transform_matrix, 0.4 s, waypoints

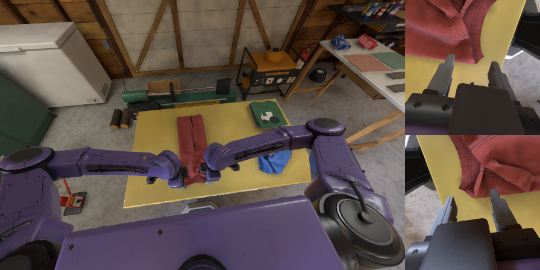R 287 -58 66, 0 13 -99, 100 -1 0, 56. L 282 58 65, 0 -14 -99, -100 0 0, 57. Base. Head -8 58. Camera 118 -10 687, 53 -7 -85, -14 -99 0
right matrix: 0.012 1.000 -0.001 0.287 0.991 -0.012 0.132 -0.058 0.132 -0.003 -0.991 0.066; gripper: 0.056
left matrix: -0.003 -1.000 0.001 0.282 -0.990 0.002 -0.141 0.058 0.141 -0.001 -0.990 0.065; gripper: 0.057
base: 0.000 0.000 0.000
head: -0.138 1.011

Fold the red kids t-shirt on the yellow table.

right matrix: 0.013 1.000 -0.001 0.282 0.991 -0.013 0.132 -0.056 0.132 -0.003 -0.991 0.021
left matrix: -0.004 -1.000 -0.002 0.278 -0.990 0.004 -0.141 0.058 0.141 0.001 -0.990 0.020; gripper: 0.056
